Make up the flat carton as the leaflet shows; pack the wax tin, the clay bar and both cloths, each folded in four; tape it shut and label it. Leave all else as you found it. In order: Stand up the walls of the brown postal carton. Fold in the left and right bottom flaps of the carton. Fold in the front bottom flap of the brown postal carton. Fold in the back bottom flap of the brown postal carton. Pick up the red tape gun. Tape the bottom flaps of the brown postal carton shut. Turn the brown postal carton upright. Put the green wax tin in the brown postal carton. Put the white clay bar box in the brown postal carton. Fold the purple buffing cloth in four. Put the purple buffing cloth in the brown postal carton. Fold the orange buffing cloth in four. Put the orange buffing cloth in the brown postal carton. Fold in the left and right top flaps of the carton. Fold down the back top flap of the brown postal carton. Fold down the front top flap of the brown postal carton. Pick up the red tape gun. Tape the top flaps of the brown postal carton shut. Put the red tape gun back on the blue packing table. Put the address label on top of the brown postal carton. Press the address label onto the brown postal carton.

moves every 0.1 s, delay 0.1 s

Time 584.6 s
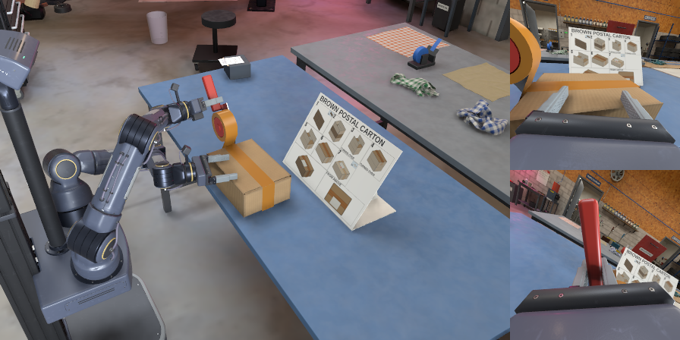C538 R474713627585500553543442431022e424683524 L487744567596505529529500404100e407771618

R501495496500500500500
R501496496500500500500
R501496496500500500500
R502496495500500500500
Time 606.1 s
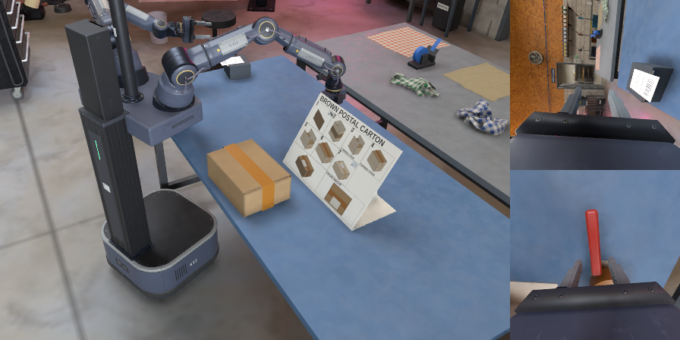C538 R583756671500600500579500562050e512665671 L452710787595514529487599496050e326672784

R484464513
R482462515e481471512
R479464516
R477467519
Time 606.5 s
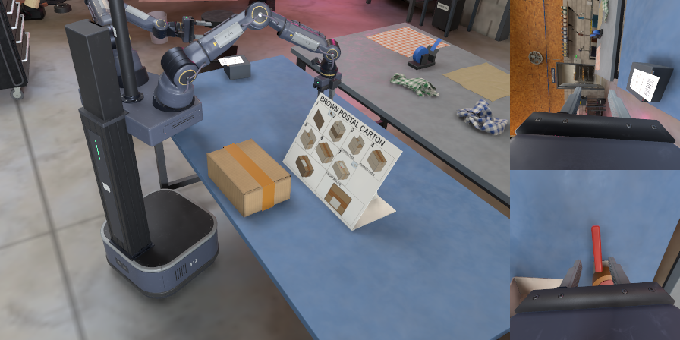C538 R577742676500600500579500562047e506653675 L452710787595514529487599496050e326672784

R473472521500499500497
R470477524500497500496
R467481526500496500500
R465484528500496501500e473480514
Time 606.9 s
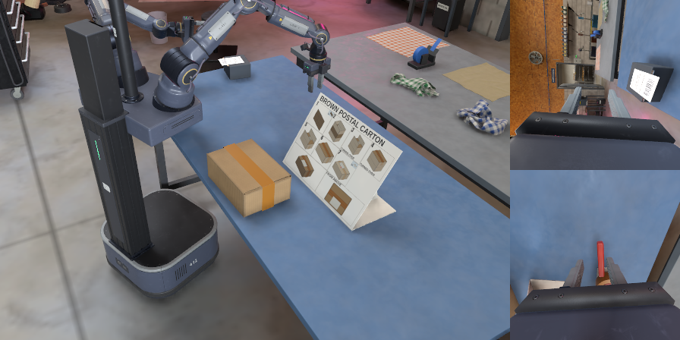C538 R565731686501600500577499564043e496640679 L452710787595514529487599496050e326672784

R464486529500497501500
R464486529500497500497
R464486528500496500500
R464485528500496500500
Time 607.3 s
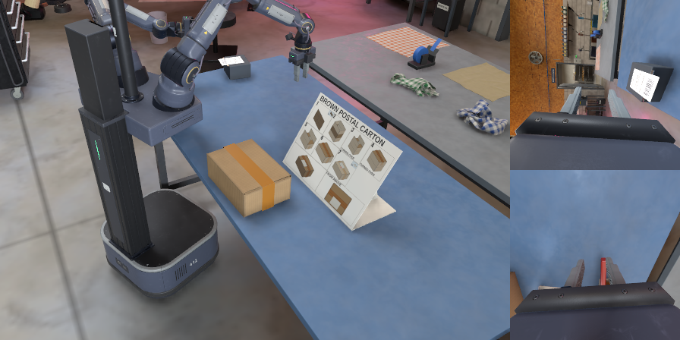C538 R551726698501600500574499567040e484631683 L452710788595514529487599496050e326672784

R464485529500496501500e472488509
R465485529500496501500
R464486529500496501500
R464486528500496500496
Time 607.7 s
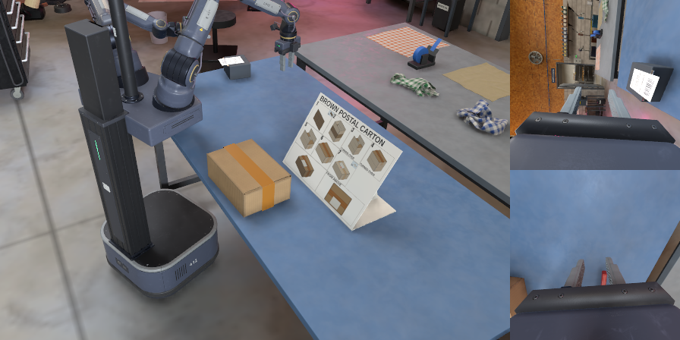C538 R536720710500600500570500572040e472625686 L452710788595514529487599496050e326672784

R464486528500496500500
R467487526500497500500e477494506
R480491516
R492496505
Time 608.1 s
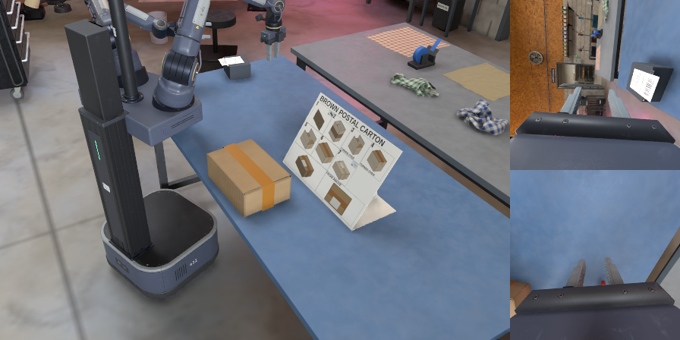C538 R522714722500600500566500575036e462621687 L452710787595514529487599496050e326672784

hold
hold
hold
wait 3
R501500498
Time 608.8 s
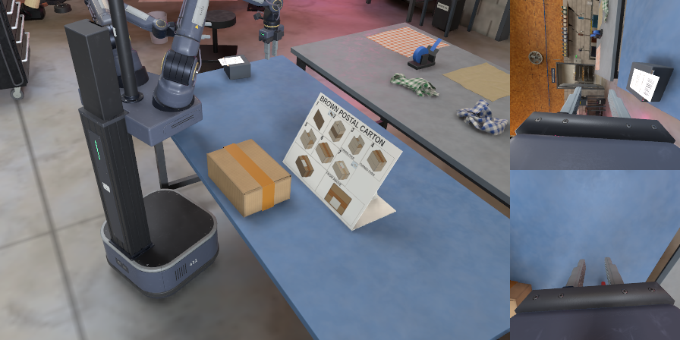C538 R522714722500600500566500575036e460620688 L452710788595514529487599496050e326672784

hold
hold
hold
B496500500
B485501500
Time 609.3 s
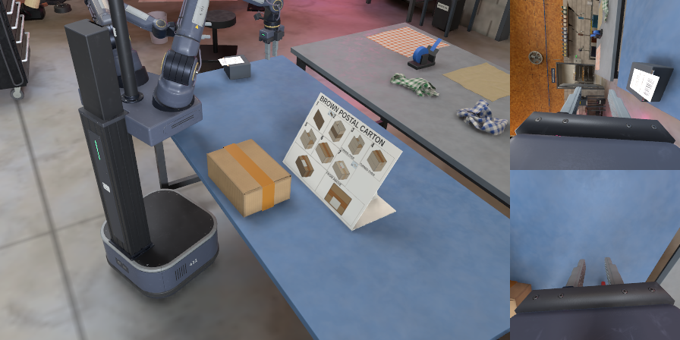C538 R522714722500600500566500575036e460621688 L452710788595514529487599496050e326672784

B468503500
B454504500
B446505499
B445505499
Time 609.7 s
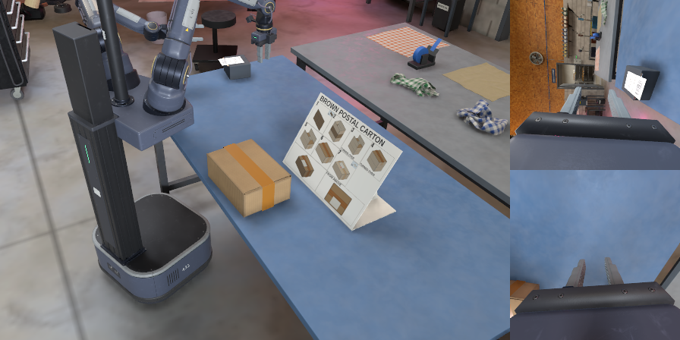C538 R512714712500600500566500575036e452620679 L442710777595514529487599496050e317672776

B451504500
B462503500
B477502500
hold
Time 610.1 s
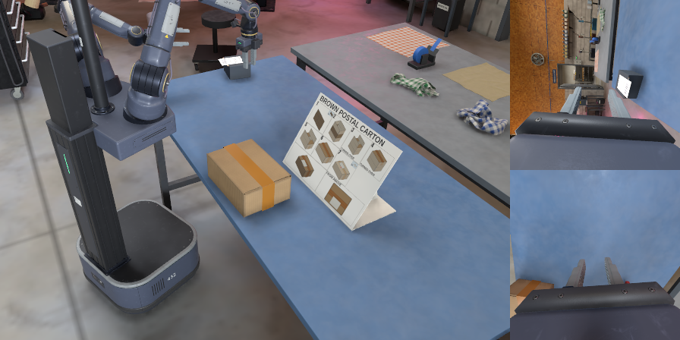C538 R498714699500600500566500575036e438621666 L428710764595513529487599496050e303672763

hold
hold
hold
hold
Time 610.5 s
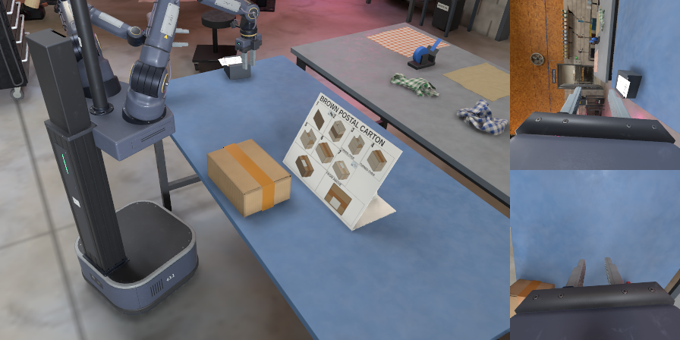C538 R498714699500600500566500575036e436621665 L429710765595514529487599496050e302672761

hold
hold
hold
L507503501500495500500
L514508503500489500497e538492513
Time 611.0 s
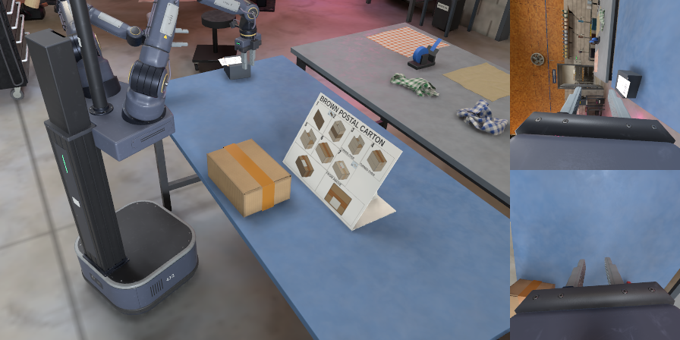C538 R498714699500600500566500575036e436621664 L428710764595514529487599496050e302672761

L519510503500486501500e551489515
L518510504500486501500e552491512
L517510503499486501500e550499510
L516510503499486501500e550503507
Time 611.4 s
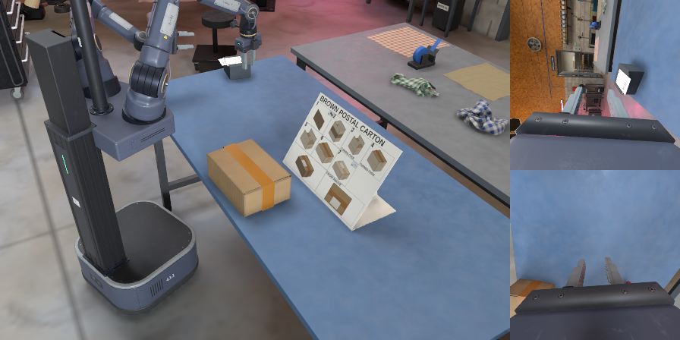C538 R498714699500600500566500575036e436621664 L435714766588514545488599493047e319669766

L516510503500486501500e551502504
L516510504500486500497e551502501
L516510503500486500500
L517510503500485501500
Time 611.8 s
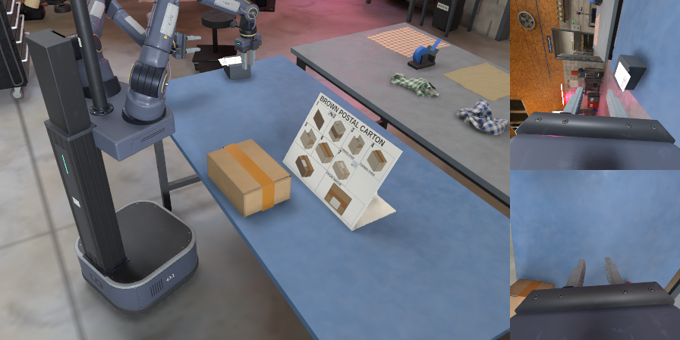C538 R498714699500600500566500575036e436621664 L442719768578515561489599490044e339670768

L516510503499486501500
L516510503499486500500e541513494
L515510503499486500500
L515510503500486501497
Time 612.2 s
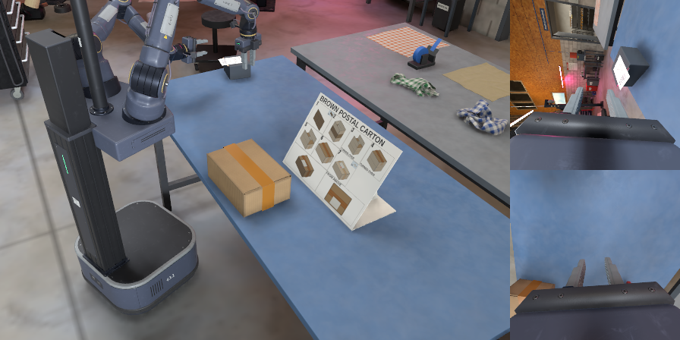C538 R498714699500600500566500575036e436620664 L449723770564516575490599487044e357676767

L515510503500486501500
L515510502500487500496
L513511502500489500500e530512487
L511512504500490500500e525513488
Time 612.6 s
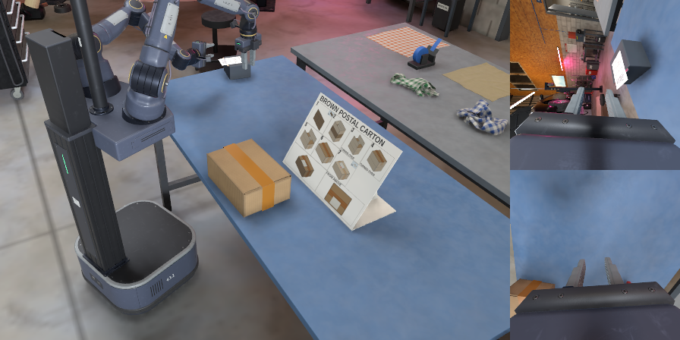C538 R498714698500600500566500575036e436620664 L455728771548517586492599485040e372682762

L508513505501492500500
L507515505501495500497
L505516506502498499500
L504518507502499499500
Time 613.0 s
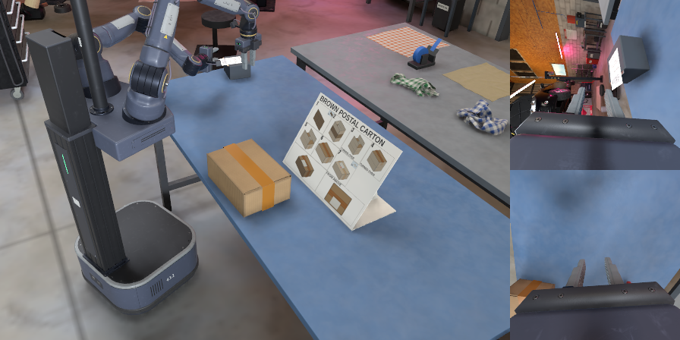C538 R498714698500600500566500575036e436620664 L460734773537516591494599485037e380687758

L502518507502499499500
L502518507502500499497
L502519507502500499500e501517498
L502517507502500499500
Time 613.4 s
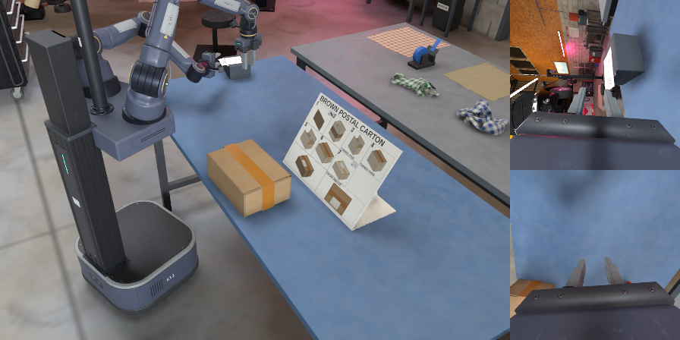C538 R498714698500600500566500575036e436620664 L461741776536512592495599488034e383693756

L501511504
hold
hold
L499503503
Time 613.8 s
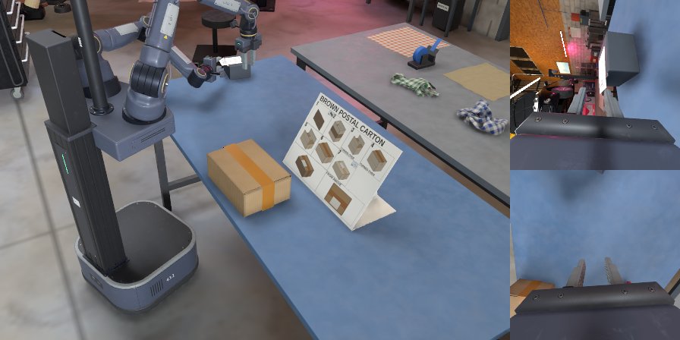C538 R498714698500600500566500575036e436620664 L462746779536510593496599490034e383697756

L499508507501500500497
L498511508
L498510507501499500500
L498509508
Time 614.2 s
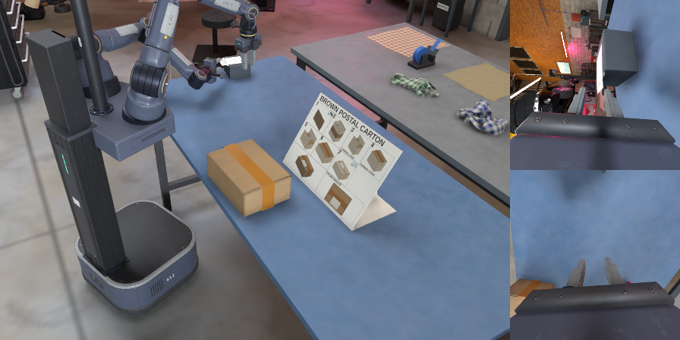C538 R498714698500600500566500575036e436620664 L462749781536510593496600491034e383699756

L500508508
L500506509500500499500
L501504508500500499497
L502502509
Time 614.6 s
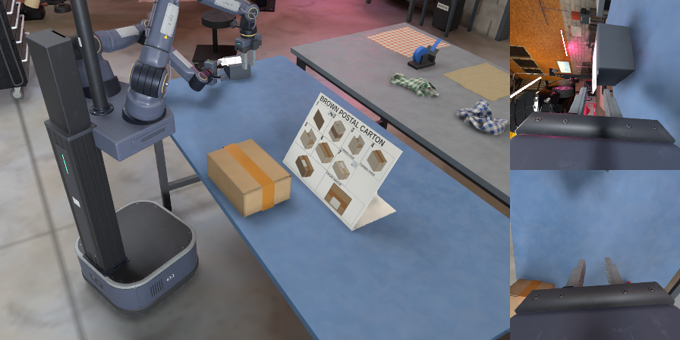C538 R498714698500600500566500575036e436620664 L462753784536509593497600492031e383701755

L503501509
L503500509
L503500508
L503500508
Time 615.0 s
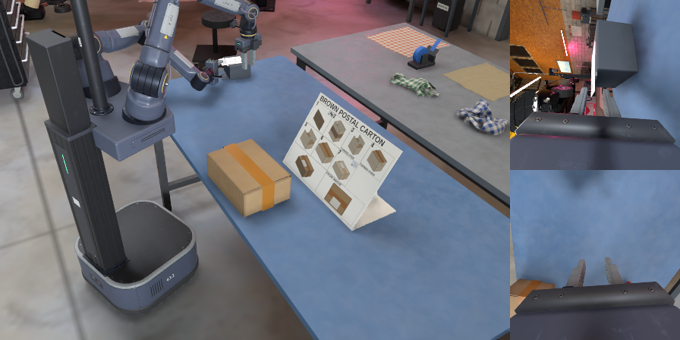C538 R498714698500600500566500575036e436620664 L463754789535509593497600492028e383701755

L502501508500500500497e498505500
L501500505
hold
hold
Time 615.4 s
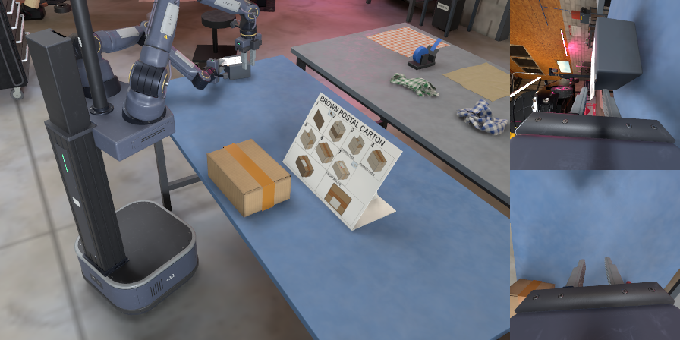C538 R498714698500600500566500575036e436620664 L464754792535509593497600492028e383702755

hold
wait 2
L499497500
L499495500500500500494
hold
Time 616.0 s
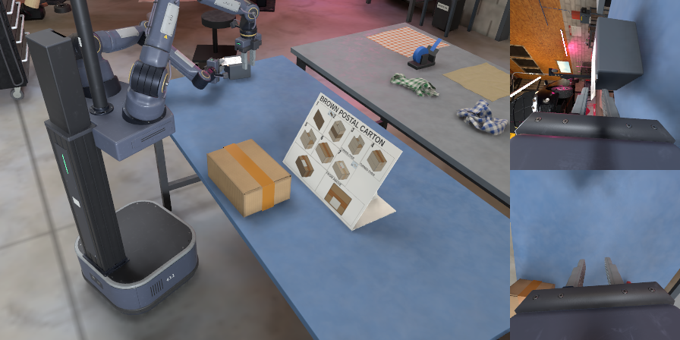C538 R498714698500600500566500575036e436620664 L464754792536509593497600492025e383702755

hold
L500499499
L500499499500500500494
hold
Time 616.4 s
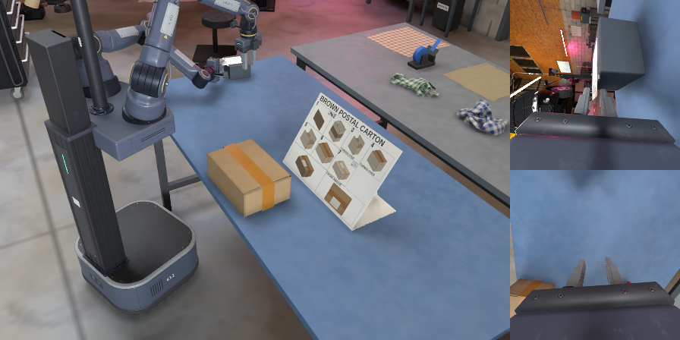C538 R498714698500600500566500575036e436620664 L465753792536509593497600491014e383702755

L499499499501500500495
hold
L499499499500500500497
hold
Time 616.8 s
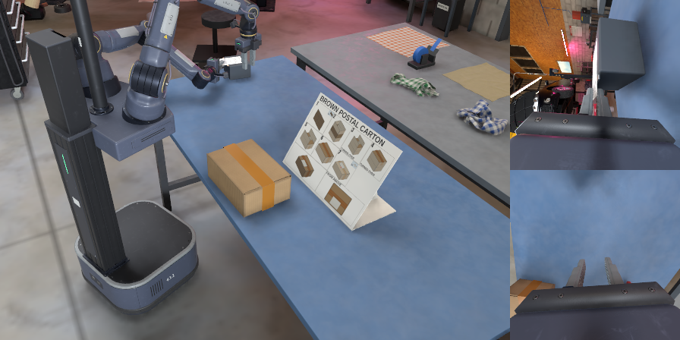C538 R498714698500600500566500575036e436620664 L465753792535508593497600492001e383702755

hold
hold
L498500499
L496500499
L495500498
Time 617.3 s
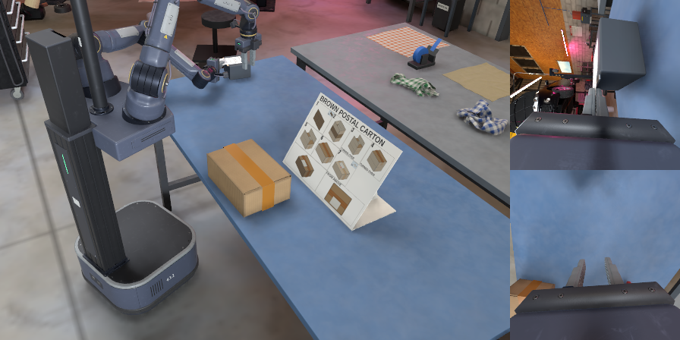C538 R498714698500600500566500575036e436620664 L465753792536508593497600492001e383701755

L494499498
L493499497
L492499497
L494499498
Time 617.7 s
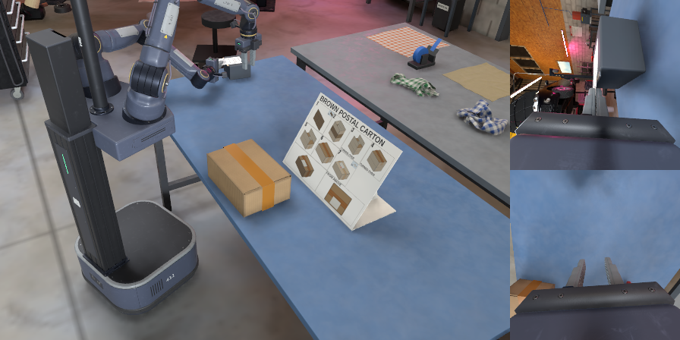C538 R498714698500600500566500575036e436620664 L463753791536508593497600492000e382701756

L495499498
L493498497
L491497496
L489496496
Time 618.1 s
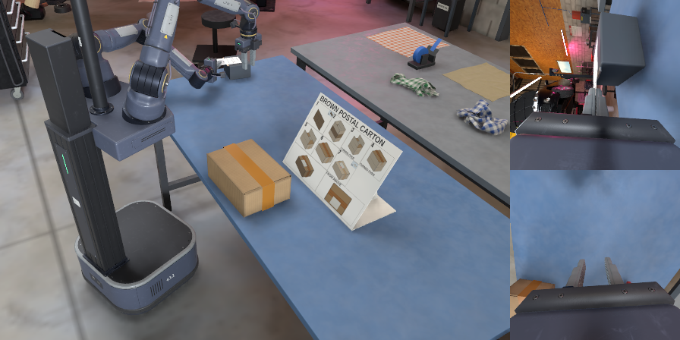C538 R498714698500600500566500575036e436620664 L461753790536509593497600492000e381700757

L490496497
L490496497
L490495496
L490496496
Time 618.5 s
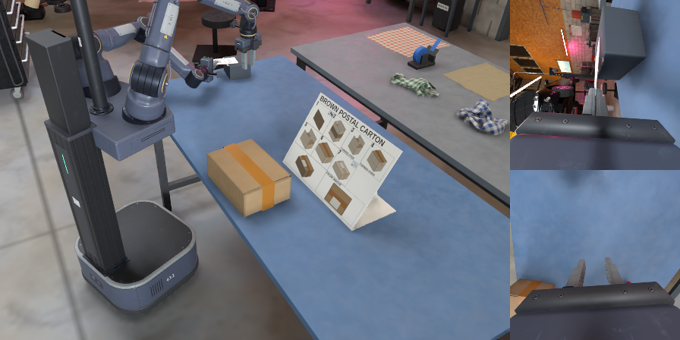C538 R498714698500600500566500575036e436620664 L457751789536509593497600492000e379698758

L491496497
L494497498
hold
hold
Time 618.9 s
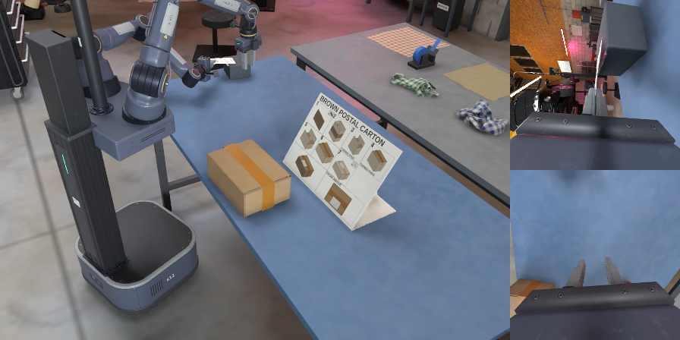C538 R498714698500600500566500575036e436620664 L454750788536509593497600492000e377697760

hold
L497488497e495496503
L494476495500501500500
L493472493500502500500
L495474491501504500500
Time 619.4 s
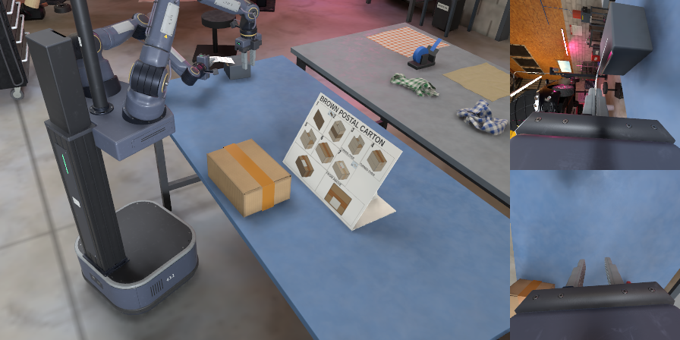C538 R498714698500600500566500575036e436620664 L453746787536509593497600492000e375694761

L498478488501507499500
L500480484501509499500
L502485481501511500500e492487503
L504487478501512500500e492489503
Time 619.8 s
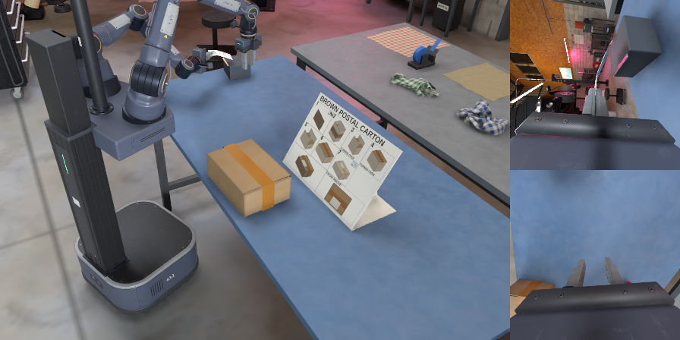C538 R498714698500600500566500575036e436620664 L452737783544508589496600493000e371686763

L505488477501513500500e492488503
L506487476501514499500e493487502
L505490476501514500500e494488501
L505489476502514500500e492488502
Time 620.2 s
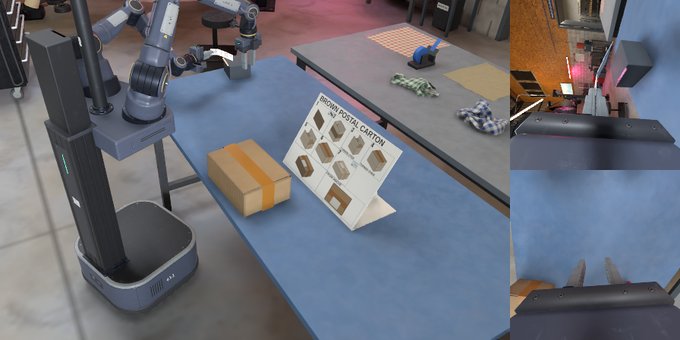C538 R498714698500600500566500575036e436620664 L454732773560507580495600495000e368681764

L506488475502515500500
L505489475501515499500
L505489475501515499500
L505489475501514500500
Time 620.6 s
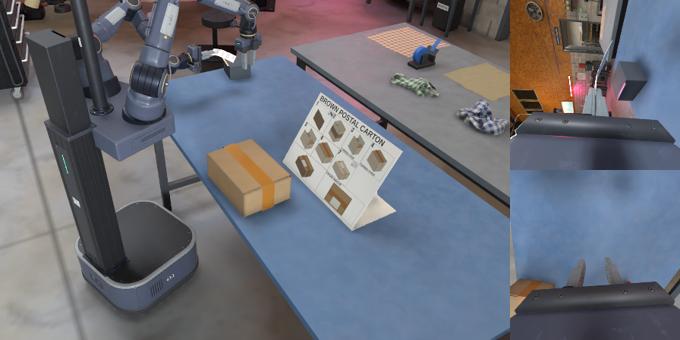C538 R498714698500600500566500575036e436621664 L456727763575505566495600498000e365675764

L505489475501514500500
L505489475501514500500
L504489475501515500500e490490501
L504488474501515500500
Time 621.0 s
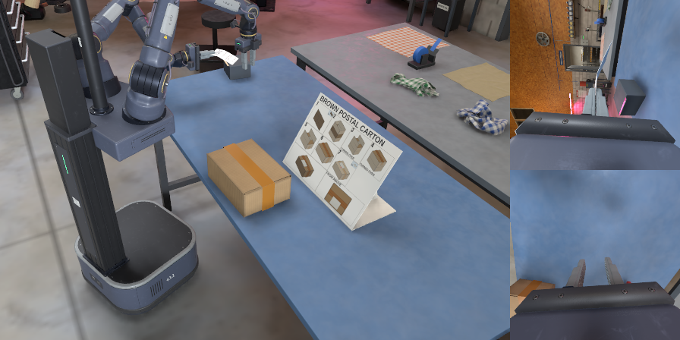C538 R498714698500600500566500575036e436621664 L459723753587505549495600500000e363670764

L504489475501514499500
L504490475501514499500
L502494484501509500500
hold
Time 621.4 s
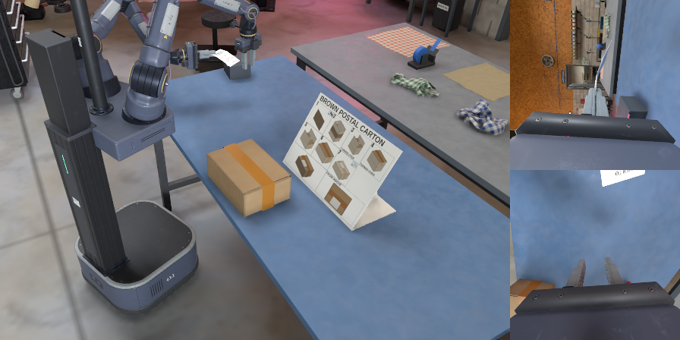C538 R498714698500600500566500575036e436620664 L460719743595504531496600502000e360666764

hold
hold
hold
hold
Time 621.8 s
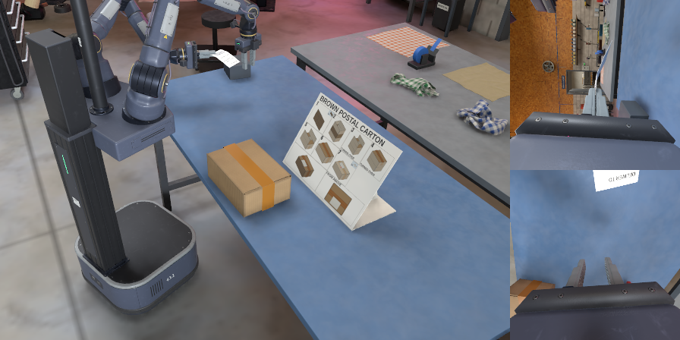C538 R498714698500600500566500575036e436620664 L461718742596504527495600503000e360665764

B497497498
B492491494
B485484489
B478477484
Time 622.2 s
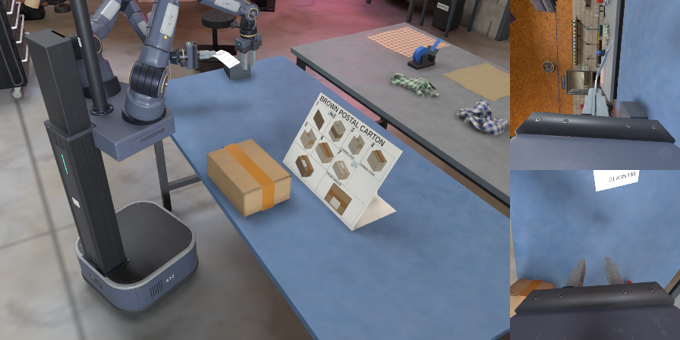C538 R498714696500600500567500574036e436620662 L461719740596504527495600503000e361665762

B473471480
B468465476
L500499499 B463461472
B458456469
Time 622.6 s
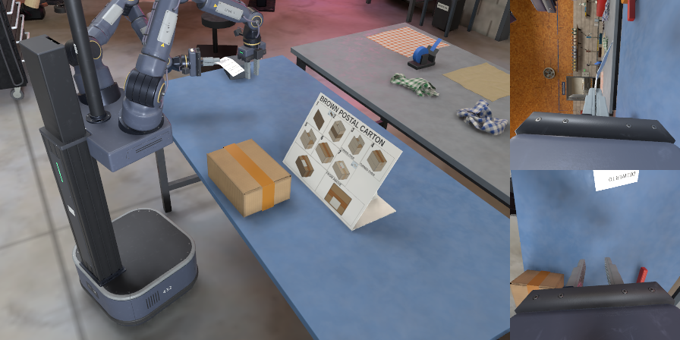C538 R503714673500600500571500571036e439620642 L468718718598504521496600503000e369664746

B454452466
B451449464
B449448462
B450448463
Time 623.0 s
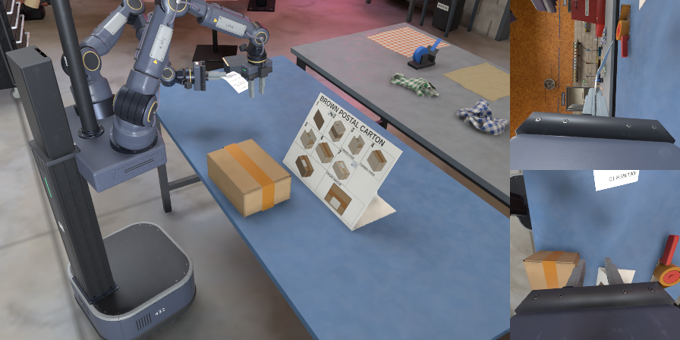C538 R507714633500600500577500563036e440620608 L477718681599504512496600504000e380664719

B450448463
B450448463
B451449463
B453451465
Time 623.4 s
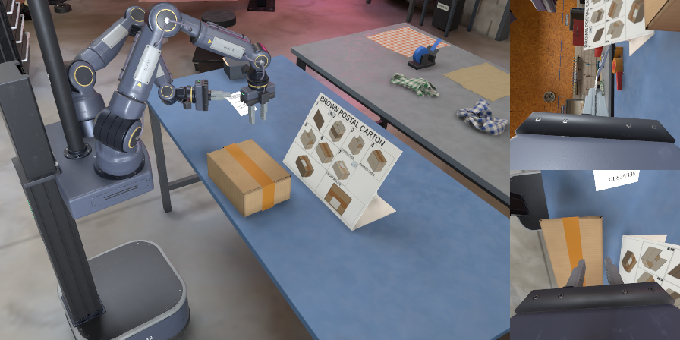C538 R507714587500600500584500555036e438620571 L482718639600504501496600504000e391664687

B456454468
B461459471
B465463474
B471469478
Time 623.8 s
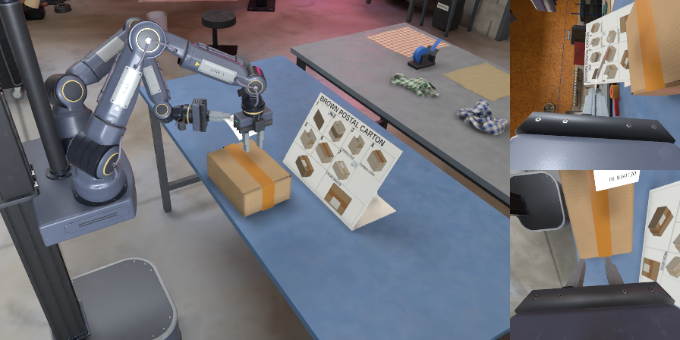C538 R503714548500600500588500547036e433621538 L483718601600504492497600504000e397664657

B476475482
B482481486
B489488491
B495494496
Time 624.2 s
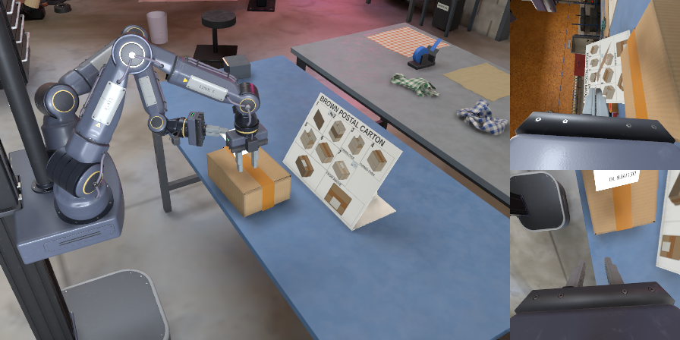C538 R499714525500600500591500542036e429621519 L482718579599504487497600505000e399664641

hold
hold
hold
hold
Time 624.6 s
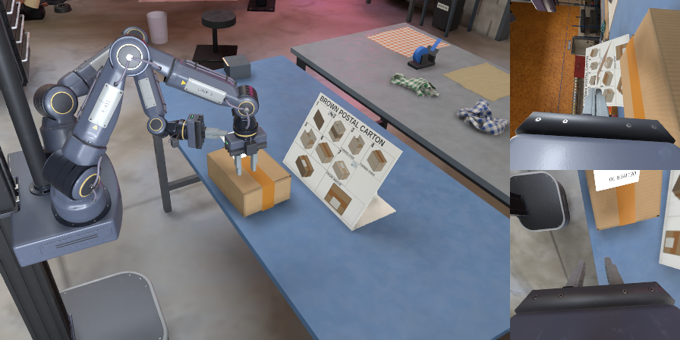C538 R499714523500600500591500541036e428621517 L482718577599504486497600504000e399664639

hold
hold
R501504509500499500500 L499505499
R502509517500497500500 L498511498
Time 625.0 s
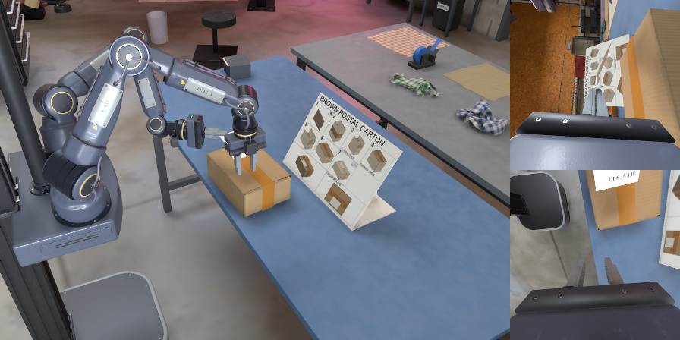C538 R499714522500600500591500541036e428620517 L482718577599504486497600505000e399664639

R503512522500496500500 L498514498
R503512522500497500500 L498514498
R502512522500497500500 L498514499500499500500
R502511521500497500500 L498514498
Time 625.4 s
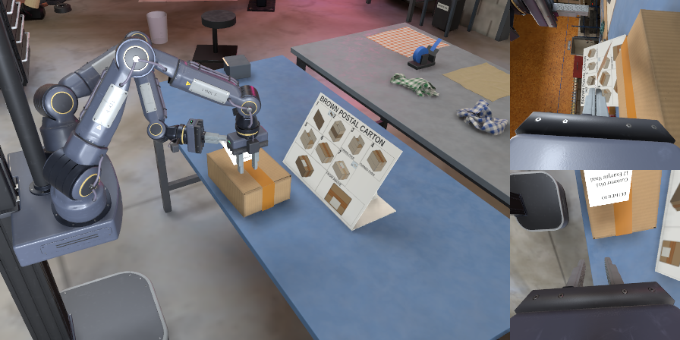C538 R500719531500600500589500545036e431624521 L482724577599504486497600505000e401669638

R503511522500496500500 L498513498
R503512521500496500500 L498513498
R502511520 L498513499e502517501
R501510519501498499500 L498512498e501516502
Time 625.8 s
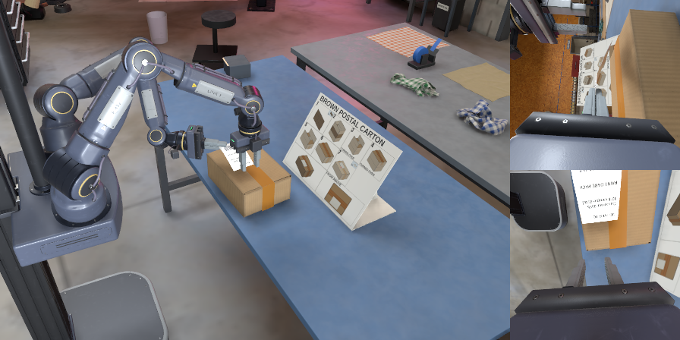C538 R502724540500600499587501550036e433629526 L481729576599504487497600504000e403674638

R498509517501498499500 L499509499e502513499
R496508515 L499507499e502507499
R494508513500499500500 L499506499e503507497
R493507511 L499505500
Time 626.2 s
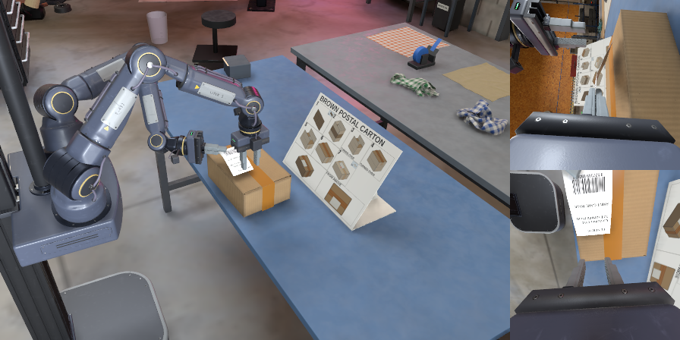C538 R502728547500600500586500552036e434632529 L481734576599504487497600504000e404679638

R492507511e497506510 L499504500
R491507511e496506510 L499504500
R492507510e497505509 L499504499
R493506509 L499504499
